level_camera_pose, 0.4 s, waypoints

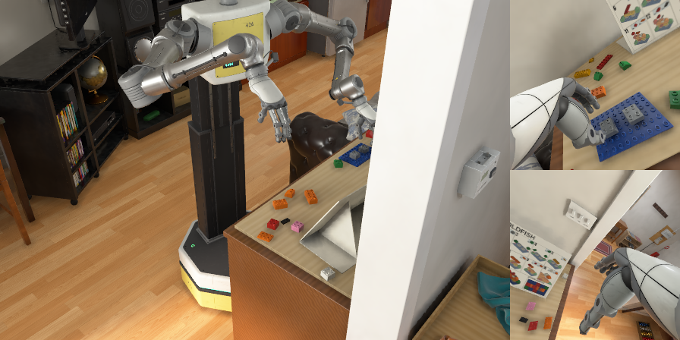R 44 730 1275, 0 100 0, 53 0 -85, 104, tips 9 -10 133, 25 112 135, 7 113 135, -11 113 131. L 450 1109 1822, -1 100 -4, -74 2 68, 44, tips 14 -20 134, 25 -80 135, 6 -81 135, -11 -44 67. Base. Camera 1187, -1 57 82, 100 2 0
R511683569500600500553500415104t500500500i500500500m500500500r500500500 L613777705499600496426502568044t500500500i500500500m500500500r500500500 B500500500

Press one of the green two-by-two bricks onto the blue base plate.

L634768706499600499429500571047t499501500i500498500m500498501r500500504
